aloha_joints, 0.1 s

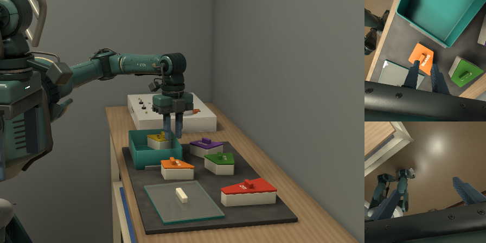R joints 21 132 -5 103 133 -98 6, 290 -442 334, 0 0 -100, 0 -100 0, 110. L joints 104 76 -94 113 -83 96 -15, 393 359 137, 1 0 -100, 79 61 0, 24. Torso joints 391. Base. Camera 643 -1170 603, -14 95 -26, 99 15 0
[1.809, 1.321, -1.649, 1.969, -1.457, 1.682, -0.256, 0.22, 0.360, 2.311, -0.093, 1.798, 2.327, -1.709, 0.106, 1.00, 0.391, 0.000, 0.000, 0.000]

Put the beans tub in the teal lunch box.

[1.764, 1.309, -1.660, 1.991, -1.484, 1.633, -0.408, 0.25, 0.361, 2.311, -0.093, 1.798, 2.327, -1.709, 0.106, 1.00, 0.391, 0.000, 0.000, 0.000]
